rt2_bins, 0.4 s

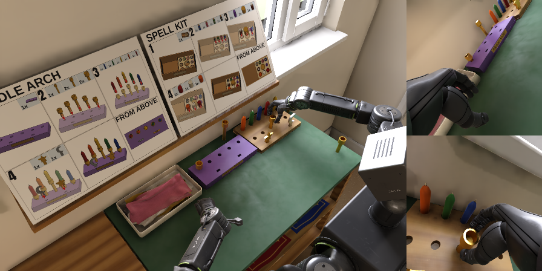R 641 -346 84, 8 25 -97, 94 -34 -1, 40, tips 12 13 104, 20 66 105, 5 65 105, -8 34 55, -18 33 50. L 467 186 69, 15 -7 -99, -88 45 -17, 38, tips 13 -14 105, 18 -64 105, 3 -64 105, -10 -65 102, -23 -67 92. Base. Camera 19 597 1091, 53 -45 -72, -65 -76 0

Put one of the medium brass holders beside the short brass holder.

0 128 128 128 128 128 128 156 128 132 128 128 124 128 128 124 128 128 128 128 128 128 128 128 128 128 128 128 128 136 128 128 128 128 128 128 128 128 128 128 128 128 128 128 128 128 128 128
